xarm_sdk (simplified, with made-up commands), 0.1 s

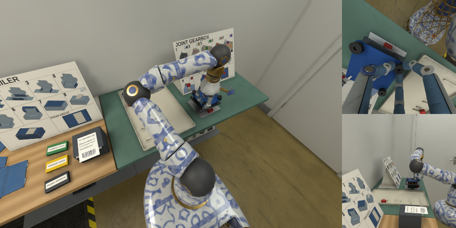R 338 -243 100, 0 0 -100, -4 100 0, 18, tips 0 -17 146, 15 8 146, -14 9 146. Base. Camera 6 117 612, 54 -27 -80, -45 -89 0
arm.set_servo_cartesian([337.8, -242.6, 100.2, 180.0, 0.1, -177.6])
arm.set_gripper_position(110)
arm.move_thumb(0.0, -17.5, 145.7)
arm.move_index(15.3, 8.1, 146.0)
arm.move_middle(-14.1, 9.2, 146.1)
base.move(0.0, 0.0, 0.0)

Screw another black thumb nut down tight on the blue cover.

arm.set_servo_cartesian([338.0, -242.4, 100.4, 179.9, 0.1, -176.8])
arm.set_gripper_position(21)
arm.move_thumb(0.0, -12.0, 143.6)
arm.move_index(7.0, 5.4, 142.5)
arm.move_middle(-6.6, 4.3, 142.5)
base.move(0.0, 0.1, 0.0)
